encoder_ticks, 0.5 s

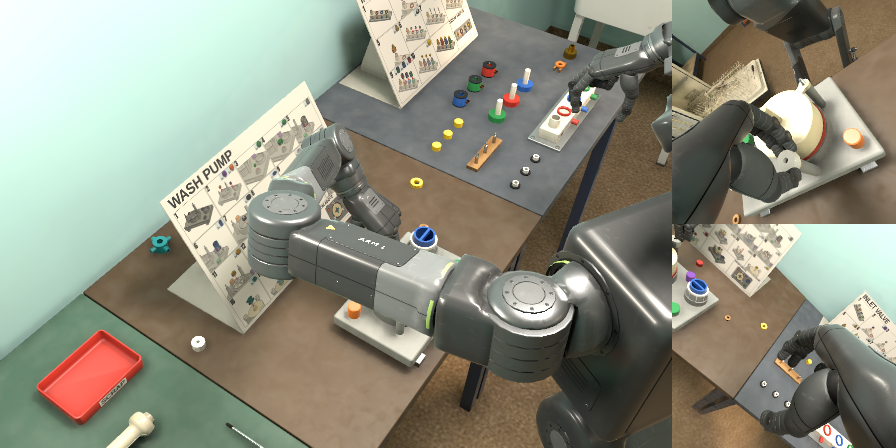R joints 59 64 -38 117 85 -79 6, 420 -249 1144, 0 0 -100, 76 65 0, 62, tips 15 9 124, 24 85 126, 6 85 125, -10 40 66, -22 39 60. L joints 83 38 -103 76 124 -85 -114, 420 195 948, 0 0 -100, 83 56 0, 17, tips 16 -29 124, 24 -60 126, 6 -62 126, -10 -42 56, -22 -42 51. Torso joints 390. Base. Camera -332 608 1927, 63 -28 -72, -41 -91 1
2719,2779,1611,3384,3010,1144,2117,62,15,9,124,24,85,126,6,85,125,-10,40,66,-22,39,60,2997,2476,875,2913,3461,1076,749,17,16,-29,124,24,-60,126,6,-62,126,-10,-42,56,-22,-42,51,390,0,0,2048

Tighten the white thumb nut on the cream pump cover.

2716,2780,1611,3384,3010,1147,2116,62,15,8,124,24,85,126,6,85,125,-10,41,65,-21,39,59,3037,2327,804,2905,3273,875,272,2,13,-37,122,23,-54,124,6,-56,123,-11,-42,56,-21,-41,52,391,0,0,2048
